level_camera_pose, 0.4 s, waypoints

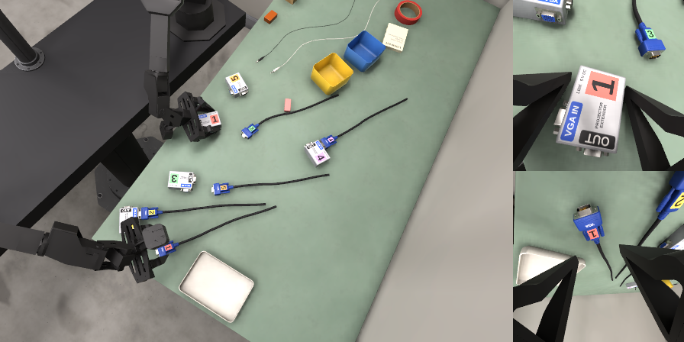R -183 927 114, 48 85 21, -36 -3 93, 52. L -69 978 508, 68 70 24, 32 1 -95, 66. Camera 992, 6 94 33, 100 -7 0
R454732278548585521464497593052 L483745377568570524532501405066

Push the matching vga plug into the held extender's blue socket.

R455733278548585521462499592052
